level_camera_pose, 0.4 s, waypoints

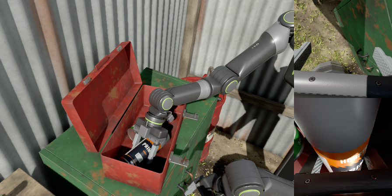R -4 636 474, -30 85 -43, 73 -8 -68, 65. L 167 632 277, -27 96 7, -45 -19 87, 110. Camera 670, 1 63 78, 100 -2 0
R499659369470585457573492432065 L542658319473596507455481587110

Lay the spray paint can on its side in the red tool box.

R499661368470585457573492432080
